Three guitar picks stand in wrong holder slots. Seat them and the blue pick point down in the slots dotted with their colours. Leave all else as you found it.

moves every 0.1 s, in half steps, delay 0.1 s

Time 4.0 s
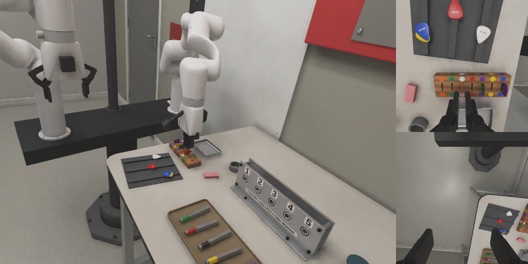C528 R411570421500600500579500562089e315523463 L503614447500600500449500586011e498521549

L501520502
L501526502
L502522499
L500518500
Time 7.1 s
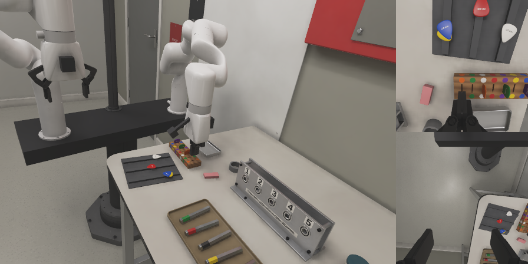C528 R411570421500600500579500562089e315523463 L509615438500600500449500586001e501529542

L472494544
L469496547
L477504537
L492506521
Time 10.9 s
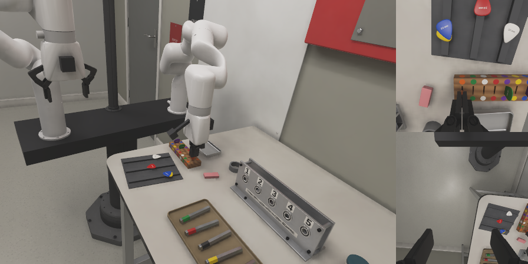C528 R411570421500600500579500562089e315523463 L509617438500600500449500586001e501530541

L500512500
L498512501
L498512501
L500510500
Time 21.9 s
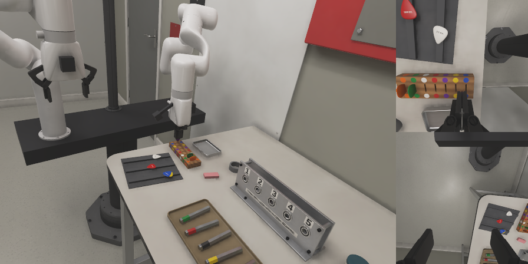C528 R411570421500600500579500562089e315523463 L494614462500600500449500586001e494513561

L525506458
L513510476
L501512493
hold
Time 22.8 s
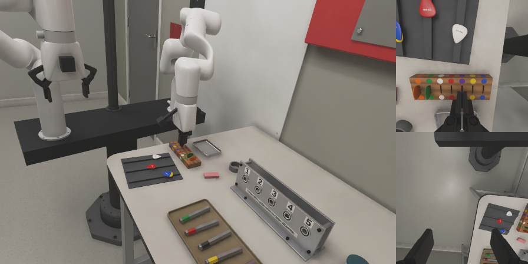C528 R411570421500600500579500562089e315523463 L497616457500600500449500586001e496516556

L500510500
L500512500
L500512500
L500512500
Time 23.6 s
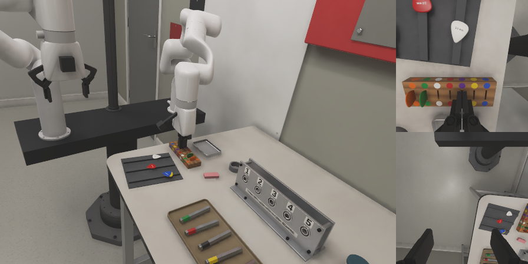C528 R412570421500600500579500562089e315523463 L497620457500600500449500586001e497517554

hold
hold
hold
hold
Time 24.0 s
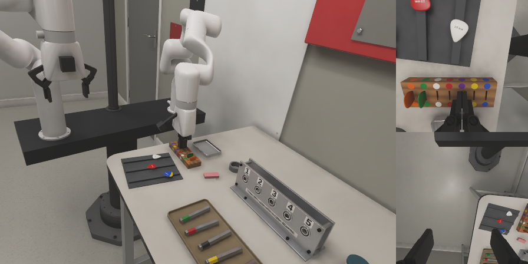C528 R411570421500600500579500562089e315523463 L497620457500600500449500586001e497517554

R500500500500500500460 L500500500500500500510
R500500500500500500460 L500500500500500500504
R500500500500500500460
R500500500500500500460
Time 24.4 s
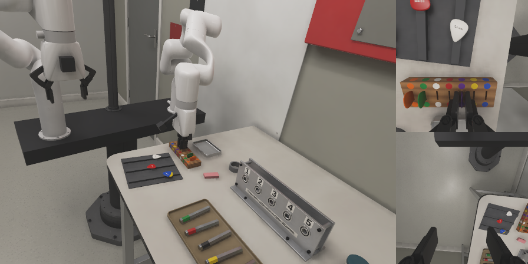C528 R411570421500600500579500562061e315523463 L497621457500600500449500586010e497517554

R500500500500500500474
hold
hold
hold
R506504499506506499500 L500492500
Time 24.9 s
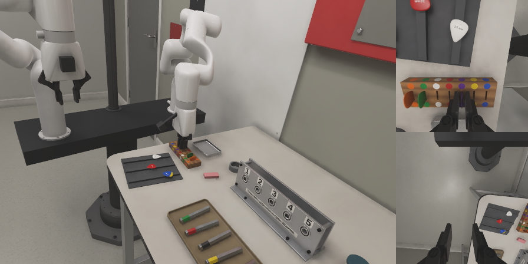C528 R411570421500600500579500562035e315523463 L497620457500600500449500586010e497517554

R520510500514518498500 L500478500
R530518499522526496500 L507466506
R537520498525528497500 L518466520
R539524498527528496500 L536472539
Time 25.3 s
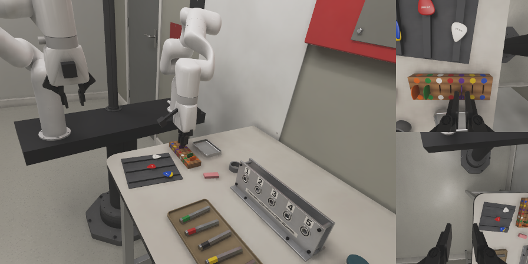C528 R417573420503599514587491548035e321520461 L499615458500600500449500586010e496515558

R546526499527528496500 L547476553
R549530497526530495500 L555480561
R556534498524530495500 L557484562
R558538497524530495500 L560482563
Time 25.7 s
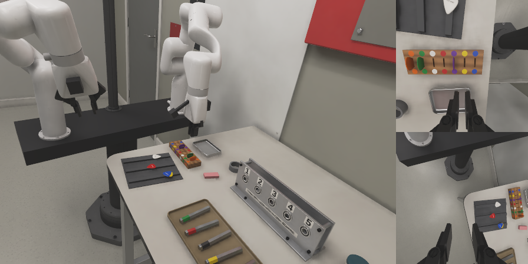C528 R427579420510595531595481526035e329519455 L510611470500600500449500586010e495510568

R563538497524528495500 L560480563
R562540496526528495500 L557482566
R567542498526528495500 L558482563
R566544496526530495500 L558482563
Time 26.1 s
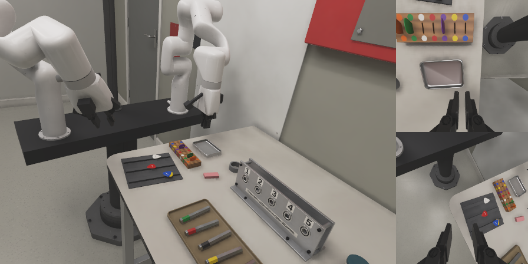C528 R440587419520587545597476502035e337523447 L522606483500600500449500586010e492506578

R569544497524530495500 L558482563
R569546497524530495500 L559482565
R570544499524528495500 L557482562
R569544497526530495500 L558482563
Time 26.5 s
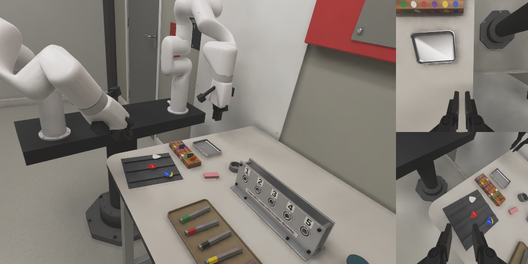C528 R455596418532578554595476478035e343530437 L534603497500600500449500586010e488504586

R566544496526530495500 L558482563
R565542497524530495500 L558482563
R564542499524530495500 L558482563
R561538498524530495500 L545484550
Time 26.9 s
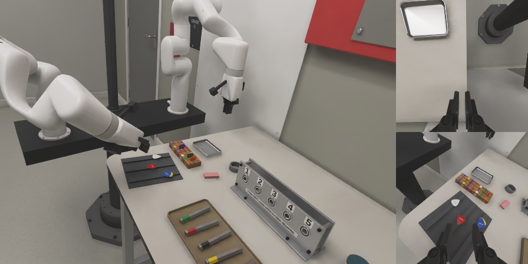C528 R468605417546566559587480455035e348539430 L546599510500600500449500586010e486504591

R555540494526530495500 L523492525
R553534495526530495500
R547534498526530495500
R544528500524530495500
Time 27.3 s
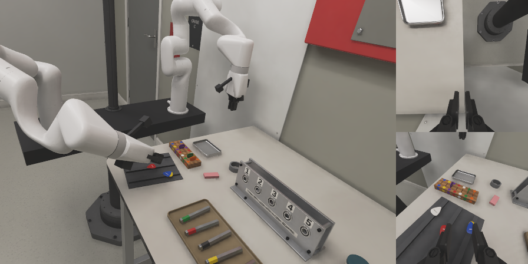C528 R479612416560554559575488435035e351549425 L549598513500600500449500586010e485504592

R535526499524530495500 L500500500
R528518498522528494500
R519514498520522495500
R513510500514514496500
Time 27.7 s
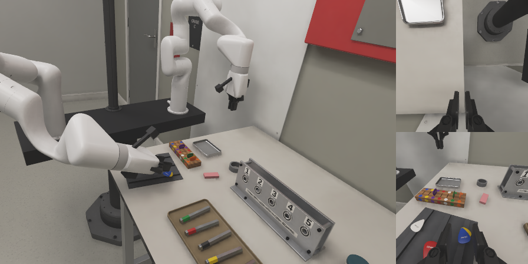C528 R485617416572543555561498421035e350556422 L549598513500600500449500586010e485504592

R508510498505508497500
R504508500
hold
hold
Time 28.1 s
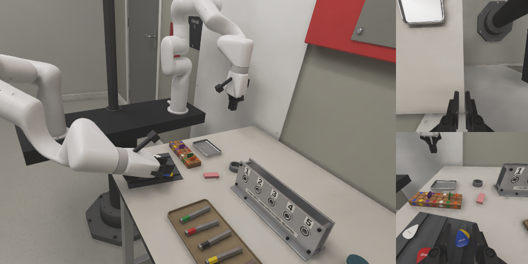C528 R486618416574540553558500419035e350558422 L549598513500600500449500586010e485504592

hold
R499506498500498500500
R499514498
R499518498501498502500
R500514500
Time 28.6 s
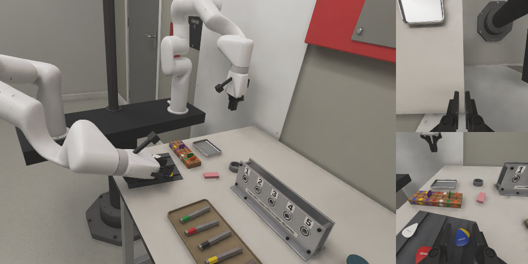C528 R486620415574540554559500419035e350559421 L549598513500600500449500586010e485504592

R500512500
R499514503
hold
hold
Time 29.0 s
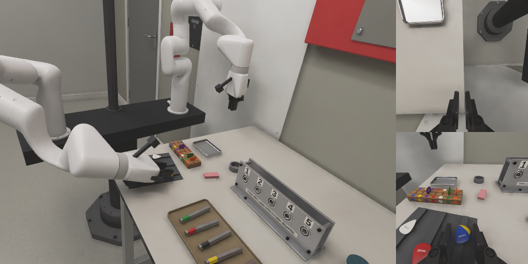C528 R486623416573541555560500420035e351560421 L549598513500600500449500586010e485504592

hold
R500500500500500500482
hold
hold
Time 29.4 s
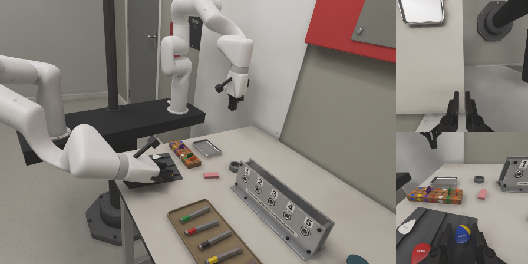C528 R486623416573541555560500420026e351560421 L549598513500600500449500586010e485504592

hold
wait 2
R500498500
R500486500
R501476502497498499500
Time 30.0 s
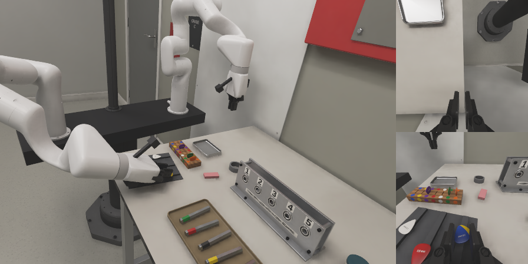C528 R486622416573541555560501420025e351560421 L549598513500600500449500586010e485504592

R502472508487492501500e509466509
R500480515480486505500e519456513
R503480521474480505500
R504486522470478507500
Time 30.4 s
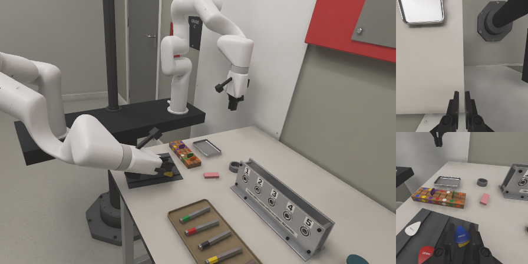C528 R486617418567549555567492426025e353552423 L549598513500600500449500586010e485504592

R504488527468478506500
R505488535468478506500
R503492536470478507500
R506490537470478507500
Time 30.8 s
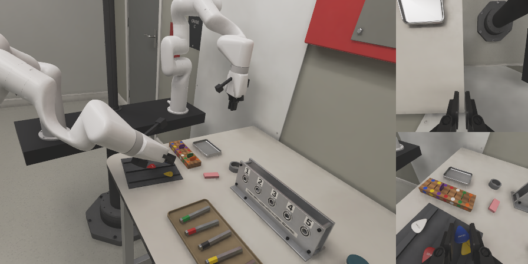C528 R487615425556564552578480440025e358543427 L549598513500600500449500586010e485504592

R503492540470478507500
R503492545468478506500
R504492542468478506500
R506492546468478506500
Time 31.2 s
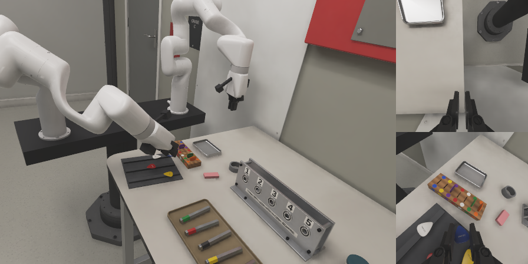C528 R488613433545577544587473459025e364534434 L549598513500600500449500586010e485504592

R504494547470478507500
R504494547470478507500
R504496547470478507500
R505496548468478506500e527460549
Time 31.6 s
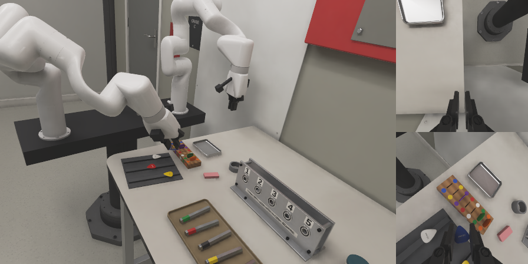C528 R489612443535588533593470480025e369527441 L549598513500600500449500586010e485504592

R504496547468478506500e526462552
R503496545468478506500e525466550
R502498543468478506500e524472548
R502500547469478505500e524474546
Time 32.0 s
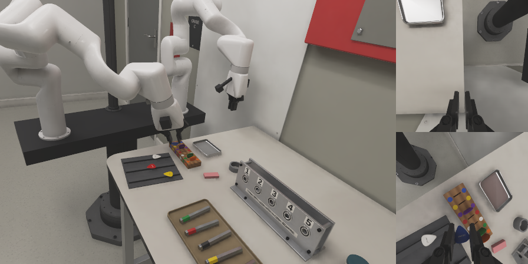C528 R490611453527595517596473502025e374520451 L549598513500600500449500586010e485504592

R502502543469478505500e524478546
R502502539468478508500
R502504539468478508500
R503502536468478506500
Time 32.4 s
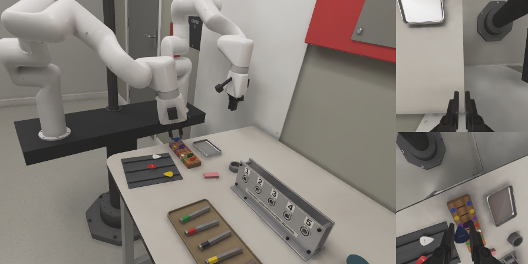C528 R491612461521598500595480523025e379516460 L549598513500600500449500586010e485504592

R500506529469478505500e516496519
R500506529469478505500e514502507
R499508527468478506500e517506503
R500510524469478505500e520508504
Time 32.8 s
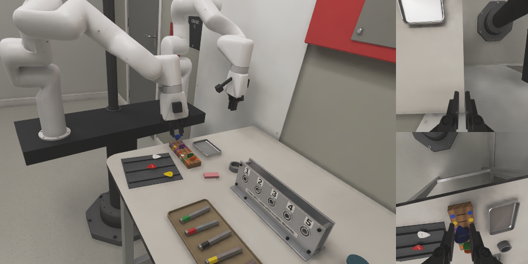C528 R491613467518596481591491541025e382516463 L549598513500600500449500586010e485504592

R501514517474482505500e519510498
R501516511482488504500e516512492
R502510508489494501500e510508493
hold
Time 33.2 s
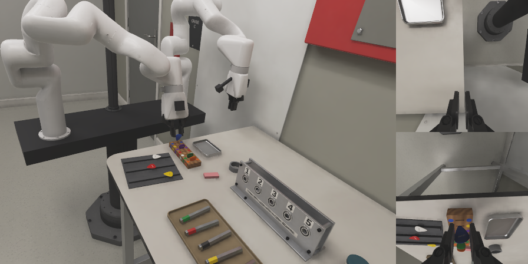C528 R491616470518593469587500550025e386518462 L549598513500600500449500586010e485504592

hold
hold
hold
R497504499506500493500e488502484
R497506497509500487500e478504471
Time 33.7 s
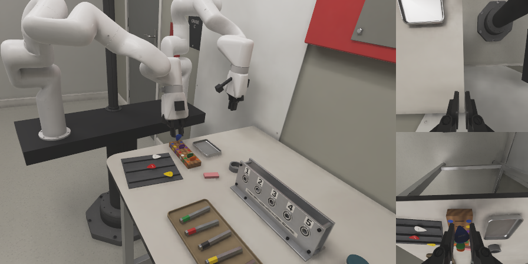C528 R491616470520593470586498550025e385518461 L549598513500600500449500586010e485504592

R496510495511500486500
R500508500509500487500
R498508501
R498508496
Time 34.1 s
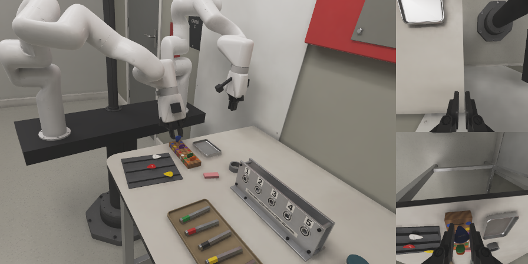C528 R490618469528593475586488549025e381518457 L549598513500600500449500586010e485504592

R500510500
R499512503
R498512501
R500510500
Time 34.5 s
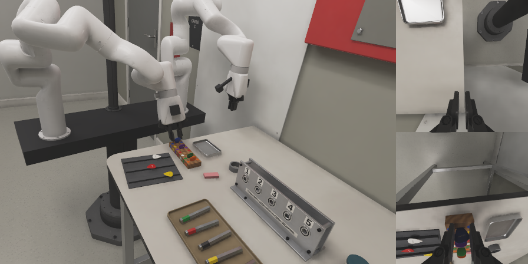C528 R490620469528593475586488549025e382519457 L549598513500600500449500586010e485504592

R500506500
hold
hold
R500500500500500500510
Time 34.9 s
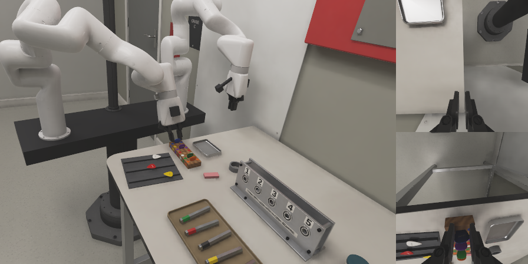C528 R490621469528593475586488549025e382520457 L549598513500600500449500586010e485504592

R500500500500500500509
hold
hold
hold
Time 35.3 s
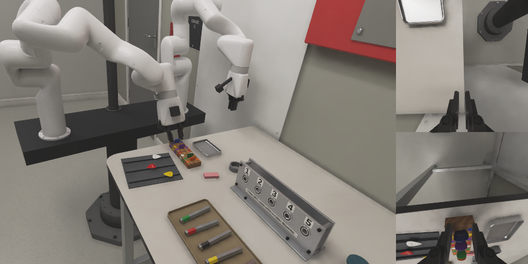C528 R490621469528593475586488549035e383520457 L549598513500600500449500586010e485504592

hold
R500492500
R500478500
R500462500
R499454503
R498444501
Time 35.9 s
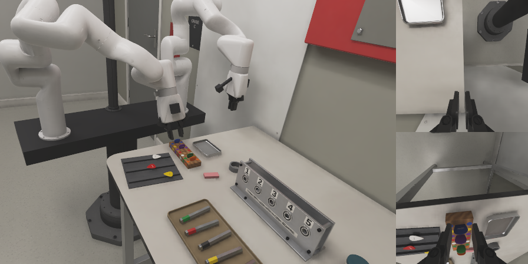C528 R490615469528593475586487549035e379517458 L549598513500600500449500586010e485504592

R496434502
R496428502
R495428504e471480522
R497442503e478484519
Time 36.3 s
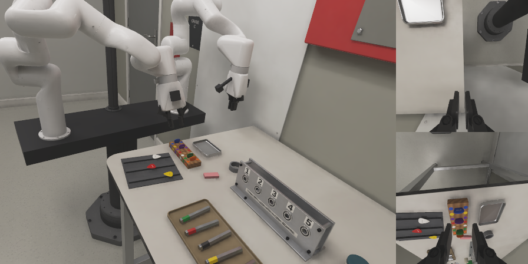C528 R489602470528593475586487550035e373513462 L549598513500600500449500586010e485504592

R499468503
hold
hold
hold
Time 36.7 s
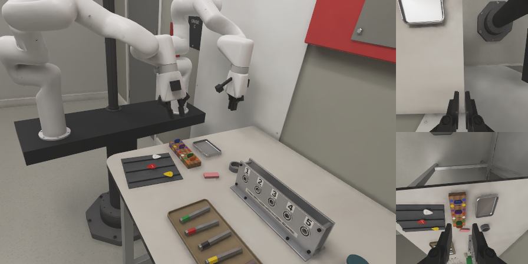C528 R489596470528593475586487549035e372512463 L549598513500600500449500586010e485504592

hold
hold
hold
hold
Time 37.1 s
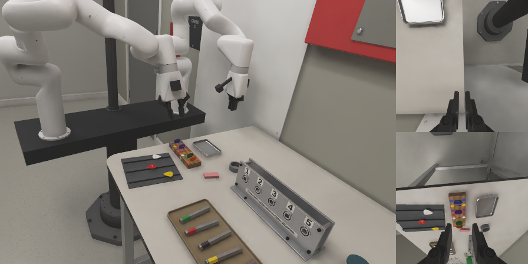C528 R489596470528593475586488549035e372512463 L549598513500600500449500586010e485504592

hold
hold
hold
hold
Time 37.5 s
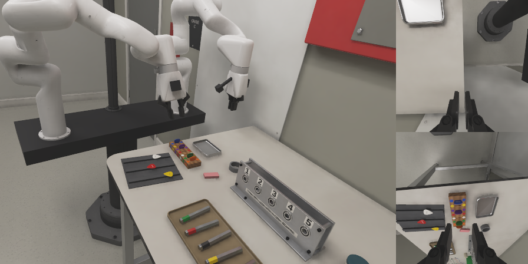C528 R489596470528593475586488549035e372512463 L549598513500600500449500586010e485504592

done
